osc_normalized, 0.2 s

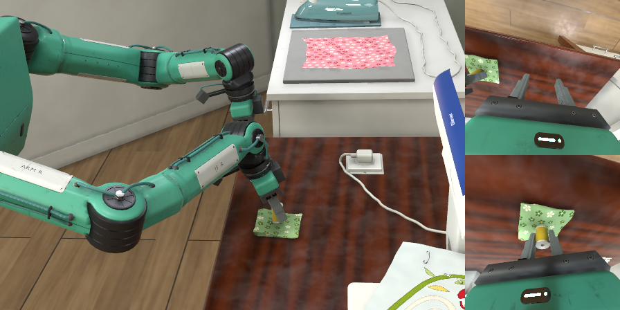R 706 64 35, 32 12 -94, -34 94 0, 26. L 629 258 110, 14 0 -99, -2 100 0, 55. Camera 849 -1394 949, -14 88 -46, 99 13 -7

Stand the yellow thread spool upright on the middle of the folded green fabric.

[-0.002, 0.002, -0.001, 0.000, 0.000, 0.000, 0.67, 0.000, 0.000, 0.000, 0.000, 0.000, 0.000, 0.00]
